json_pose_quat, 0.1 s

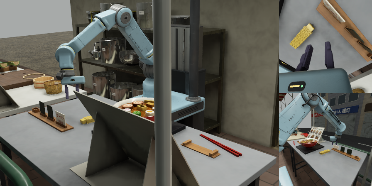R 638 24 118, 19 27 -95, 80 -59 -1, 34. Base. Camera 1310 1265 540, -64 -71 -29, -74 67 -3
{"arm": {"position": [0.638, 0.024, 0.118], "rotation": [0.079, -0.881, -0.444, -0.145], "gripper": 0.034}, "base": [0.000, 0.000, 0.000]}

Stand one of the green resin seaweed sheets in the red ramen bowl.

{"arm": {"position": [0.658, -0.015, 0.116], "rotation": [0.100, -0.841, -0.511, -0.146], "gripper": 0.015}}
